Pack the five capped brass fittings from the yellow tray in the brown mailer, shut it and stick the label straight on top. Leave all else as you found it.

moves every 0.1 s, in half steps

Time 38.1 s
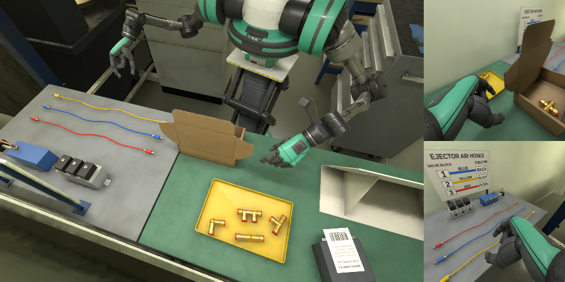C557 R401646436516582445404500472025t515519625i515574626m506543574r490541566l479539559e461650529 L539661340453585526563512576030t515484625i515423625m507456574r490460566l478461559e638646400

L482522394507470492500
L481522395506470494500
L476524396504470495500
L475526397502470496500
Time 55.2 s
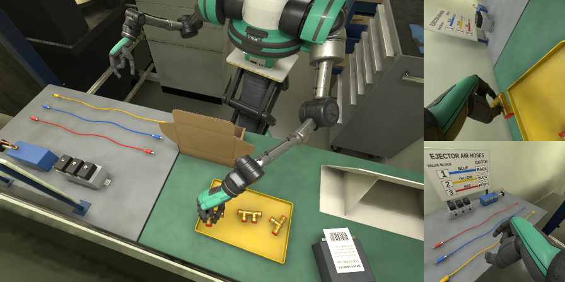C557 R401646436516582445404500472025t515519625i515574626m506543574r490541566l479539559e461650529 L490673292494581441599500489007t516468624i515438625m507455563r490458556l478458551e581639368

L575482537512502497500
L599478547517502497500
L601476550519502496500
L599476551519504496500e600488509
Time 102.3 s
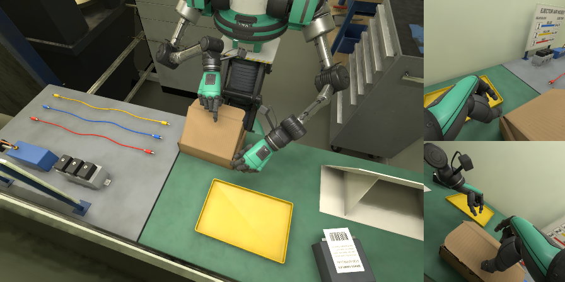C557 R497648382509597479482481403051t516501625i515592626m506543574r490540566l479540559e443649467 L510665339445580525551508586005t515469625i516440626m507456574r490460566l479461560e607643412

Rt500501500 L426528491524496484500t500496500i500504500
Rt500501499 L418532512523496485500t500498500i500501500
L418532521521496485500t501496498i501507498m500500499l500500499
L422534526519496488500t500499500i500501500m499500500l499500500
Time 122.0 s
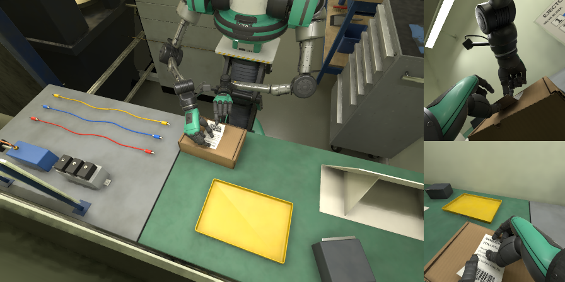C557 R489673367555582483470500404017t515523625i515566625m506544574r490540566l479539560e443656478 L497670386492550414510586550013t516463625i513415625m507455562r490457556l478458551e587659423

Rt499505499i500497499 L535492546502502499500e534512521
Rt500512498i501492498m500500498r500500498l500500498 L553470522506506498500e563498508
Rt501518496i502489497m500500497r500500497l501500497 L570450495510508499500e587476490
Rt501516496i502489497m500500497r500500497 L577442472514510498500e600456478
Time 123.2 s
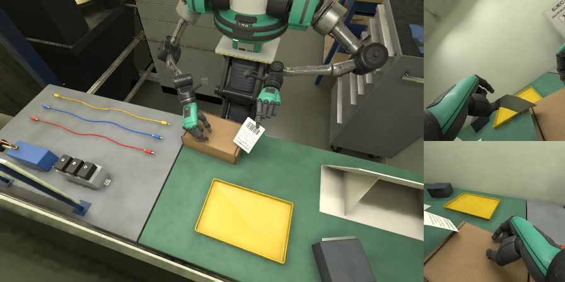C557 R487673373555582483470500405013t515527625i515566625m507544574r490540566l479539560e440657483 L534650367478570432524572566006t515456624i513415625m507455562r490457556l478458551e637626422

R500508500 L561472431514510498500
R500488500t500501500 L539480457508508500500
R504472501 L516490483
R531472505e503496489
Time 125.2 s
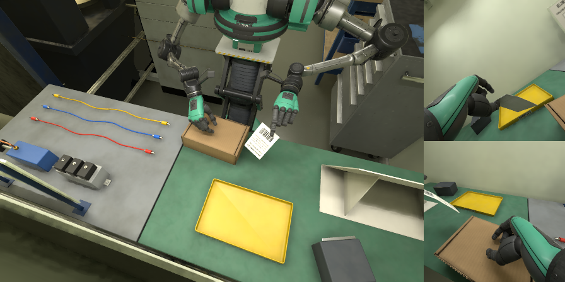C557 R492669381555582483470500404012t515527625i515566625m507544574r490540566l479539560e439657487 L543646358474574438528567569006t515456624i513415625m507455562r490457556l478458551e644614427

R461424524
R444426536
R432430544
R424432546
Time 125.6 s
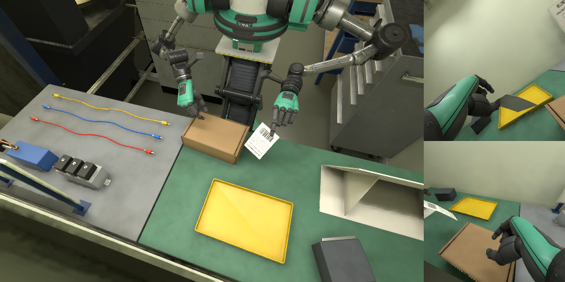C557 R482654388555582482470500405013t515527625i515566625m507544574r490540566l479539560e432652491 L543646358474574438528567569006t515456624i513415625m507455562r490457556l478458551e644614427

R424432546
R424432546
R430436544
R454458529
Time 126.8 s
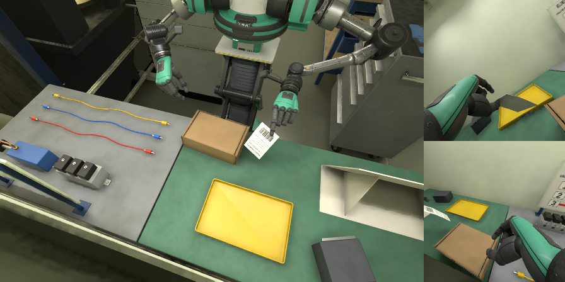C557 R468641397550585484471499404012t515528625i515566625m507544574r490540566l479539560e422643497 L542646358474574438528567569006t515456624i513415625m507455562r490457556l478458551e644614427

R599544461502498533500
R601546467501498529500
R599548474497500526500
R597548483491504519500
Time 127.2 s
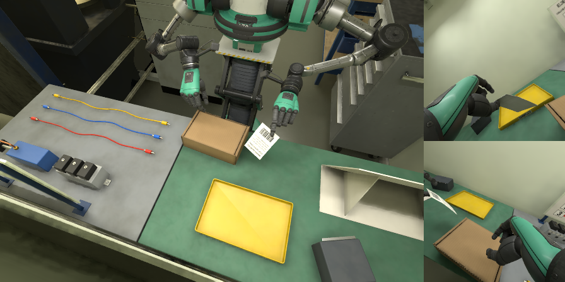C557 R487651390532594485473494404012t515528625i515566625m507544574r490540566l479539560e431648481 L543646358474574438528567569006t515456624i513415625m507455562r490457556l478458551e644614427

R598550493485506511500
R594552505480510502500
R582548517475514493500e540544528
R566542530470516484500e528542552
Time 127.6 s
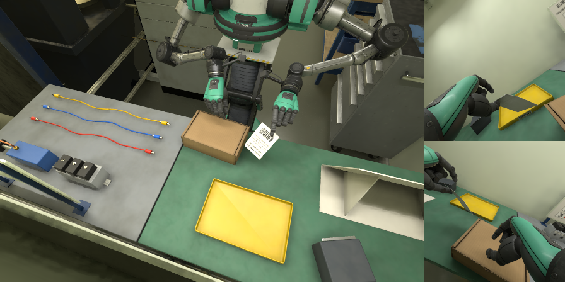C557 R506661390527592471467481408012t515528625i515566625m507544574r490540566l479539560e442656479 L543646358474574438528567569006t515456624i513415625m507455562r490457556l478458551e644614427

R546536540469514480500
R528538550471512480500
R510542562469506482500
R494554569470498490500 L500500500
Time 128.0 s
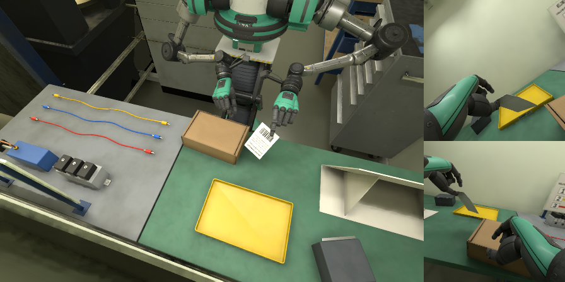C557 R513668399536579450456467416012t515528625i515566625m507544574r490540566l479539560e443662497 L543646358474574438528567569006t515456624i513415625m507455562r490457556l478458551e644614427

R476568558476488503500e452472596
R467572535484486509500e456466562
R471564501
R480546477499498502500
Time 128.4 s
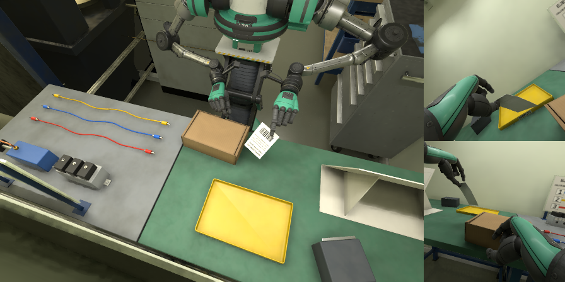C557 R508681406538573443463456418012t515528625i515566625m507544574r490540566l479539560e436657511 L543646358474574438528567569006t515456624i513415625m507455562r490457556l478458551e644614427

R484522463
R486506460
R483500459
R483500457
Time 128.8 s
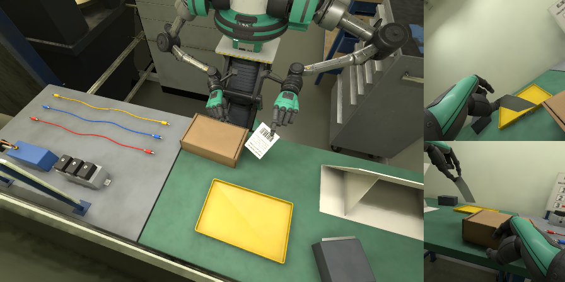C557 R506684399537573443463456418012t515528625i515566625m507543574r490540566l479539560e436658507 L543646358474574438528567569006t515456624i513415625m507455562r490457556l478458551e644614427

R483500457m499501501
R485492471
R489474504e479484498
R483450526502500499500
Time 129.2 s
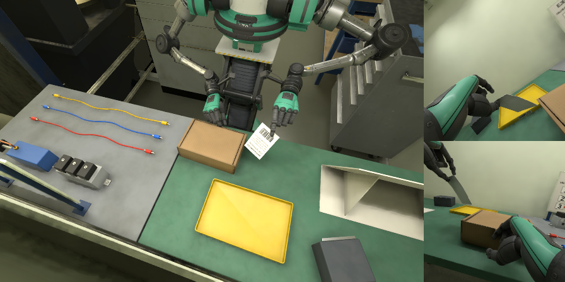C557 R503682394537574443463456418013t515528625i515567625m506544575r490540566l479539560e435657504 L543646358474574438528567569006t515456624i513415625m507455562r490457556l478458551e644614427

R472424525506500498500
R461414502513502500500
R455426463524506503500e466460437
R453448435533508505500e480464408
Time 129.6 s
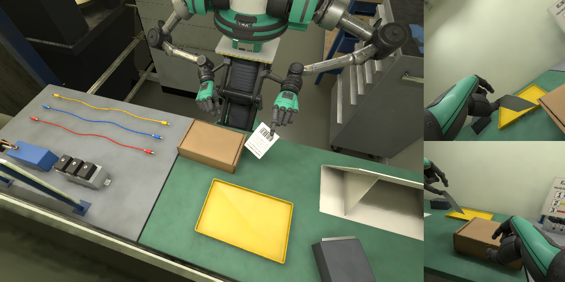C557 R495667394536578449461463416013t515528625i515567625m506544575r490540566l479539560e427649500 L543646358474574438528567568006t515456624i513415625m507455562r490457556l478458551e644614427

R448462426539508505500
R438470435539506503500
R423472446537504497500
R407476455533500490500
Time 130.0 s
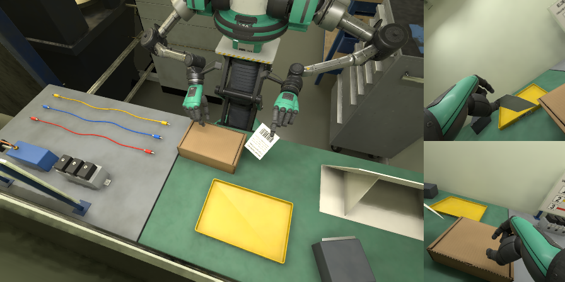C557 R483662381533590470458485411013t515528625i515567625m506544575r490540566l479539560e425642484 L543646358474574438528567569006t515456624i513415625m507455562r490457556l478458551e644614427

R395482463522494483500
R391490471509488476500
R393498478499484471500
R412500485494486473500
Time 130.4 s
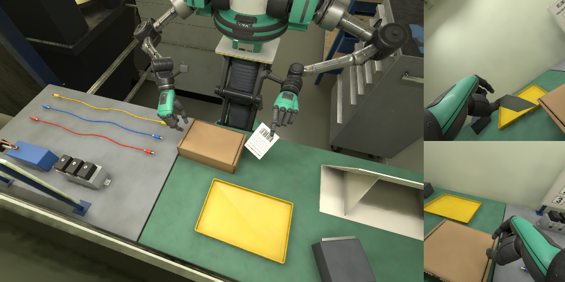C557 R462659375548586482464500407013t515528625i515567625m506544575r490540566l479539560e419635486 L543646358474574438528567569006t515456624i513415625m507455562r490457556l478458551e644614427

R450500494493492485500
hold
hold
hold
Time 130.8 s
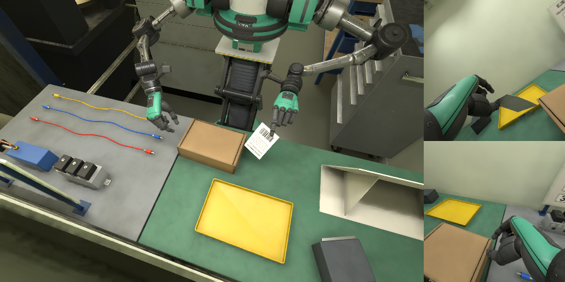C557 R456659374554582481467500406013t515528625i515567625m506544575r490540566l479539560e418634488 L543646358474574438528567569006t515456624i513415625m507455562r490457556l478458551e644614427

hold
R500500500499500498500 L457502511489492499500
L417504521477486499500
L392504529473480500500e383620439
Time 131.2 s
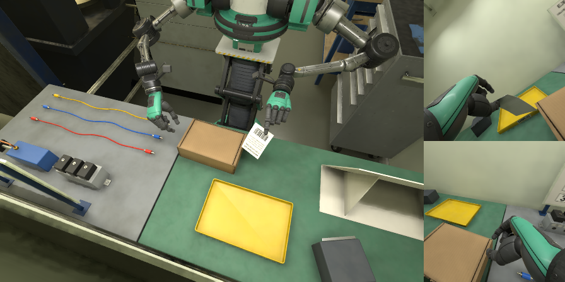C557 R456659374554582481467500406013t515528625i515567625m506544575r490540566l479539560e418634489 L535646360477569431525572565006t515456624i513415625m507455562r490457556l478458551e637624422

L392504529475478499500e370608452
L391502533479478500500e359594464
L393500535484478501500e351580477
R501500502 L394498537496474501500e341564486
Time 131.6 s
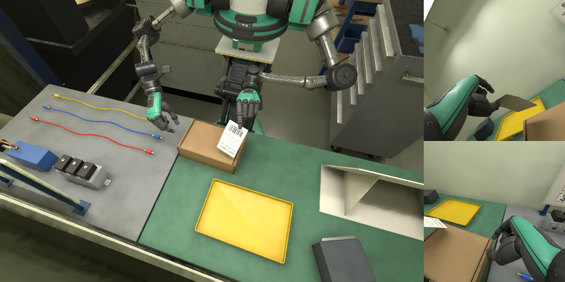C557 R456659374554582481467500406013t515528625i515567625m506544575r490540566l479539560e418634489 L514647365489558419515581556006t515456624i513415625m507455562r490457556l478458551e609643413

L395502534506470498500e334548498
L404522527510470497500e343532512
L418544519507472496500e370522525
L453556518500482500500e423520528
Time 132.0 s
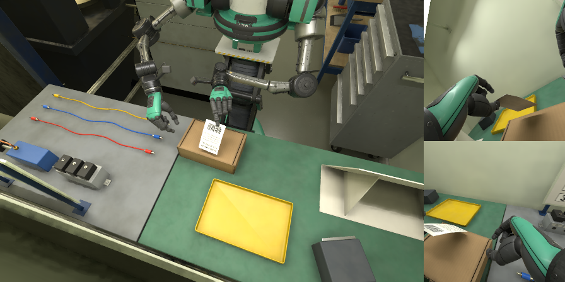C557 R456659374554582481467500406013t515528625i515567625m506544575r490540566l479539560e418634489 L495651370507562421504578562006t515456624i513415625m507455562r490457556l478458551e578651415

L486554521490492503500e473518523
L509550522487498506500
L513544523485500507500
L511542522487500506500e510524526
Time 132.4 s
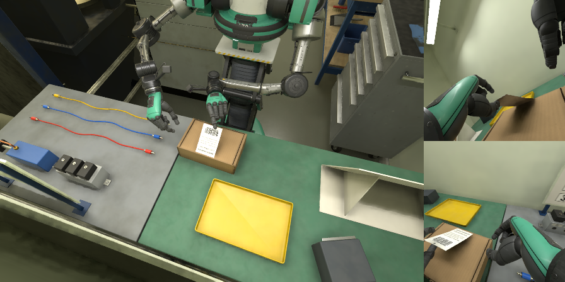C557 R456659374554582481467500406013t515528625i515567625m506544575r490540566l479539560e418634489 L494661374508555417499583556006t515456624i513415625m507455562r490457556l478458551e575655419

L506542519489500505500e508528533
L505540517490500503500
L507536515492500502500
L505522509
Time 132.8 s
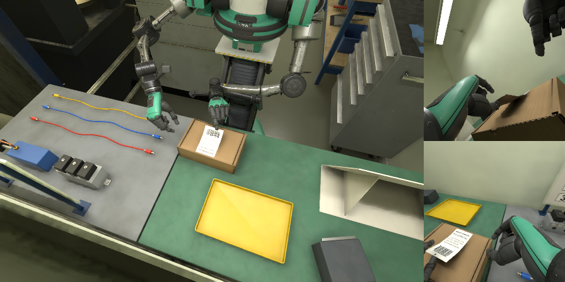C557 R456659374554582481467500406013t515528625i515567625m506544575r490540566l479539560e418634489 L496669378507550413497587549006t515456624i513415625m507455562r490457556l478458551e576659425

hold
L500500500500500500500
hold
R500500500
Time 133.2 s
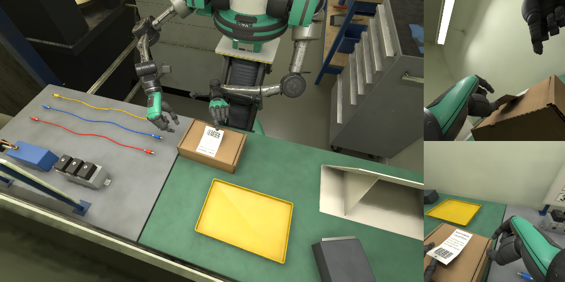C557 R456659374554582481467500406013t515528625i515567625m506544575r490540566l479539560e418634489 L496670378507549413497587549006t515456624i513415625m507455562r490457556l478458551e576660425

hold
L502500506
L504500513e505508511
L505502517e508512519
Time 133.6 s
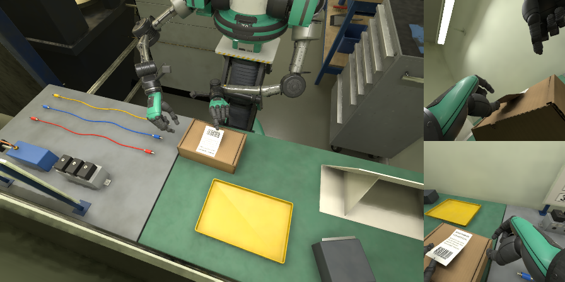C557 R456659374554582481467500406013t515528625i515567625m506544575r490540566l479539560e418634489 L496670379507549413497587549007t516457624i513415625m507455562r490457556l478458551e577660426

L505504515e506514519
L503504510e503510516
hold
L501500502
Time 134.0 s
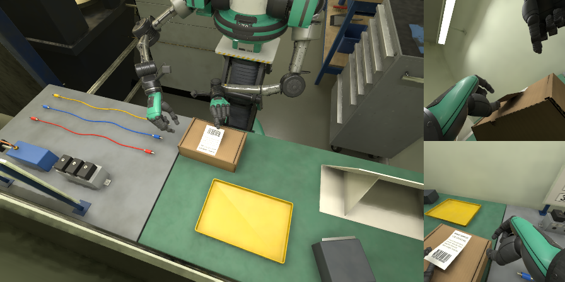C557 R456659374554582481467500406013t515528625i515567625m506544575r490540566l479539560e418634489 L497671381507549413497587549007t516457624i513415625m507455562r490457556l478458551e578662429

hold
hold
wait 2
L501498502
hold
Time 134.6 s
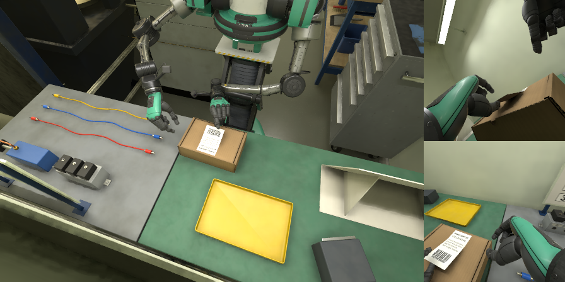C557 R456659374554582481467500406013t515528625i515567625m506544575r490540566l479539560e418634489 L497671381507549413497587549007t516457624i513415625m507455562r490457556l478458551e578662429

hold
L501498502i500499500
R504500499 L501498502i504499500
R536506487500498500500 L503498510i506498500
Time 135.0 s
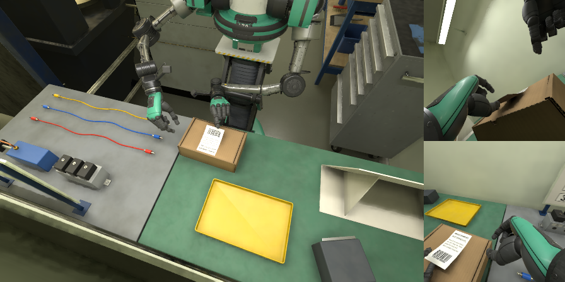C557 R457659374554582481467500406013t515528625i515567625m506544575r490540566l479539560e418634489 L497671381507549413497587549007t515456624i515414625m507455562r490457556l478458551e578662429

R572514474500496500500 L508500520i506499500e509510516
R596518466500496500500 L513500528i504499500e513518528
R600518465501496502500 L515500529e512516526
R601520467501496502500 L508500520
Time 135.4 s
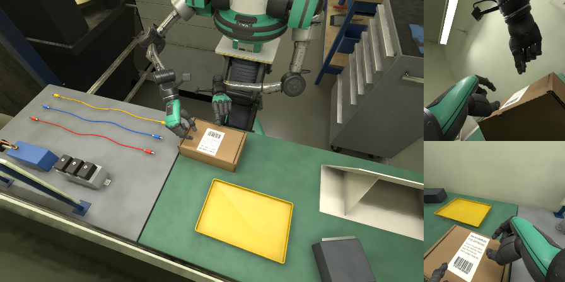C557 R476663367555582483470500405013t515528625i515567625m506544575r490540566l479539560e425639479 L499671387507549413497587549007t515456624i520413625m507455562r490457556l478458551e580665433

R594524467500496500500 Li501500500
R566536476 L500500500
R534548488e520516490
R510546499498500501500
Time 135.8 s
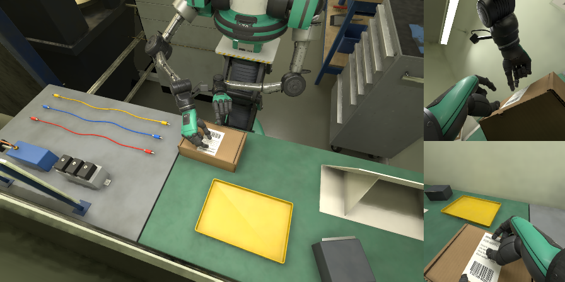C557 R487671363555582484472501404013t515528625i515567625m506544575r490540566l479539560e432643472 L499671387507549413497587549007t515456624i521413625m507455562r490457556l478458551e580665433

R502534501
R500518500
R500508500
hold
hold
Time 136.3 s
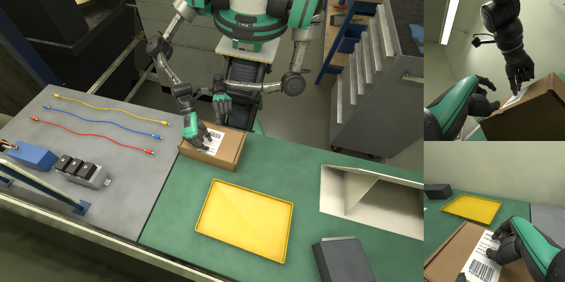C557 R487673363555582483472499404013t515528625i516566625m506544575r490540566l479539560e433645473 L499671387507549413497587549007t515456624i521413625m507455562r490457556l478458551e580665433

hold
Ri499500500
L499502498
Rt500499499
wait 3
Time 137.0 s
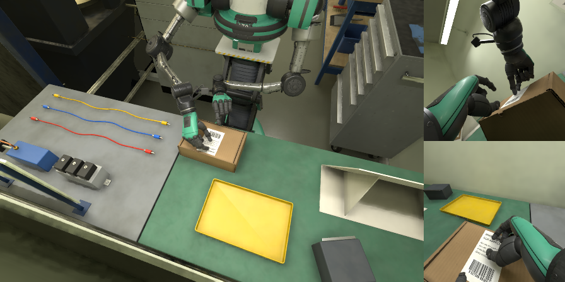C557 R487673363555582483472499404013t515527624i515566625m506544575r490540566l479539560e433645473 L499671387507549413497587549007t515456624i521413625m507455562r490457556l478458551e580665433

Rt500500501i499501501 L531478493506508500500e549504508
R501504502 L562458483512516498500e594498501
R501488502 L584448474514520498500e617482487
R501474502t500501500 L584450468514520498500e616466475
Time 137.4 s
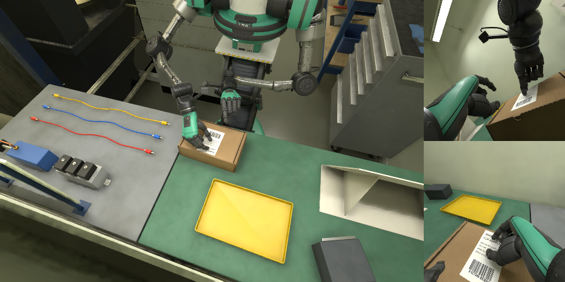C557 R487673364555582483472499404014t515527625i515566626m506544575r490540566l479539560e433644473 L509665385500555416502584555007t515456624i521413625m507455562r490457556l478458551e595664433

R495474512 L583456458514520498500e618450475
R491494524 L580462446514520498500e620434474
R492518521i500500499 L580464440514520498500e619418478
R497532511 L579466438515520500500e616404483
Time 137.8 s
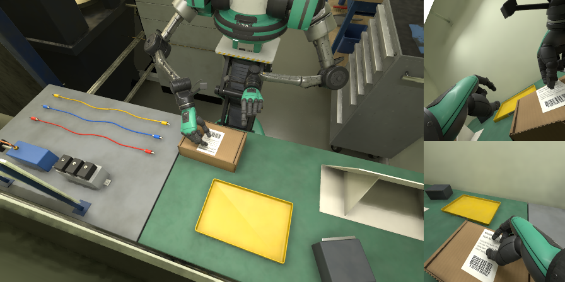C557 R486671367555582483472499404013t515527625i515567626m506544575r490540566l479539560e431644475 L525657375489563423512577562007t515456624i521413625m507455562r490457556l478458551e619651428

R501526502 L581468436515520500500
R500508500 L580468434516520499500
R500490500m500499499 L580466434516522497500
R507474502 L576468439514520498500
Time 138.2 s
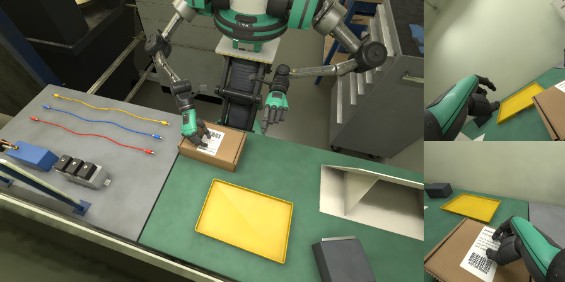C557 R486673367555582483472499404013t515527624i515566625m506544575r490540566l479539560e431644476 L541651362479572433523570568007t515456624i521413625m507455562r490457556l478458551e640627428

R531474507 L549478462508512500500
R555492515 L521490485504504501500
R545518511
R520532504 L500500500
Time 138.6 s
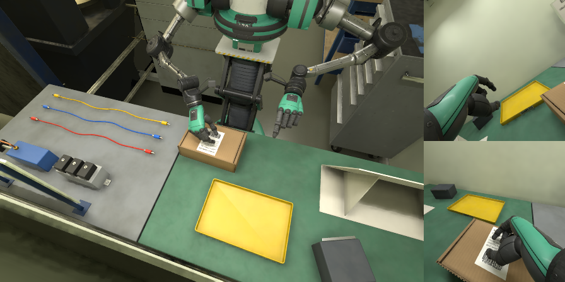C557 R494671369555582484472500404012t515527624i515566625m506543574r490540566l479539560e433646475 L547648358476574438526567569007t515456624i521413625m507455562r490457556l478458551e646616431

R502526499
R500508500
R499488502
R497472505
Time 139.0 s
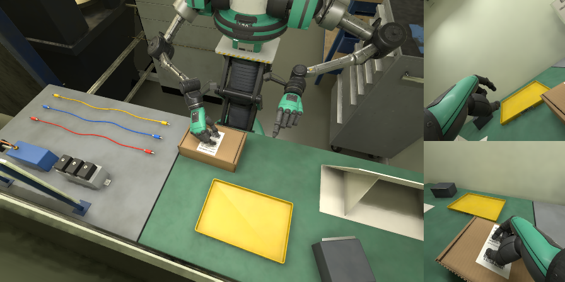C557 R494673369555582484472500404012t515527624i515566625m506543574r490540566l479539560e434647475 L547649358476574438526567569007t515456624i521413625m507455562r490457556l478458551e646616431

R490474522
R483492541
R486518536
R495530516
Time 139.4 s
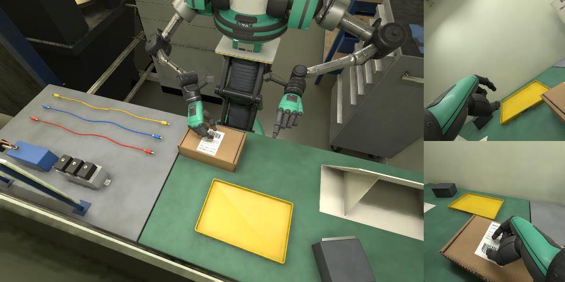C557 R492671375555582483472499404012t515527624i515566625m506543574r490540566l479539560e430646480 L547649358476574438526567569007t515456624i521413625m507455562r490457556l478458551e646616431

R501526502
R499508498
R500478500e491486492
R497448503
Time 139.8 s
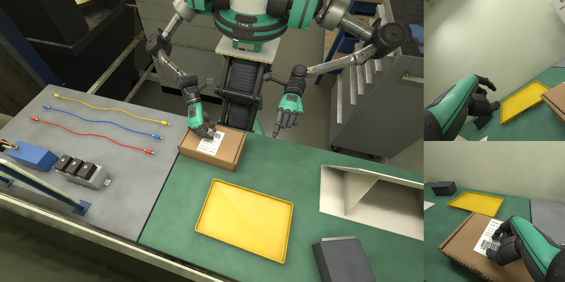C557 R492673375555582484472500404012t515527624i515566625m506543574r490540566l479539560e430646480 L547649358476574438526567569007t515456624i521413625m507455562r490457556l478458551e646616431

R481424512
R462422526
R445426540
R434430550
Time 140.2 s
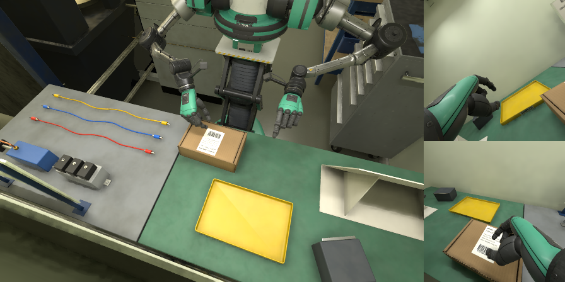C557 R485658380555582483472499404012t515527624i515566625m506543574r490540566l479539560e423640483 L547649358476574438526567569007t515456624i521413625m507455562r490457556l478458551e646616431

R428432553
R427432554
R426430552
R431434548
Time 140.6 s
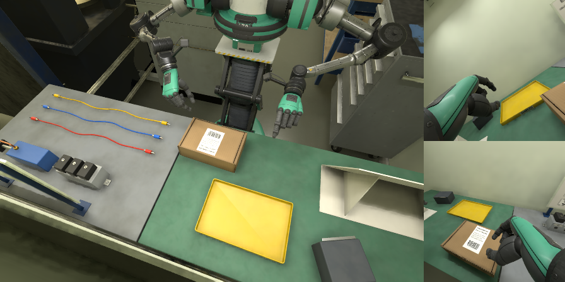C557 R470644390555582483471499404012t515527624i515566625m506543574r490540566l479539560e414629496 L547649358476574438526567569007t515456624i521413625m507455562r490457556l478458551e646616431

R456458532
R481484514
hold
hold
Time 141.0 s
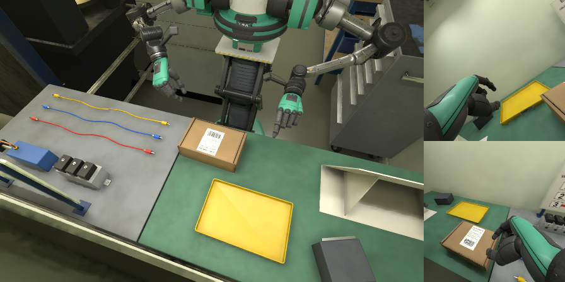C557 R465639395555582483472499404012t515527624i515566625m506543574r490540566l479539560e412624501 L547649358476574438526567569007t515456624i521413625m507455562r490457556l478458551e646616431

hold
hold
hold
hold
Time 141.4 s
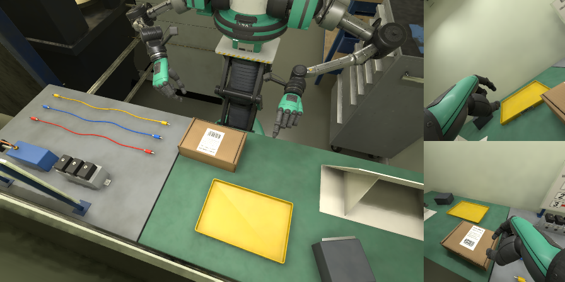C557 R465639394555582484472500404012t515527624i515566625m506543574r490540566l479539560e412624501 L547649358476574438526567569007t515456624i521413625m507455562r490457556l478458551e646616431

hold
hold
hold
hold
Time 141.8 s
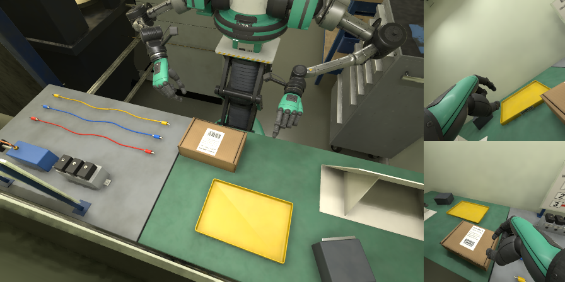C557 R465639394555582484472500404012t515527624i515566625m506543574r490540566l479539560e412624501 L547649358476574438526567569007t515456624i521413625m507455562r490457556l478458551e646616431

done
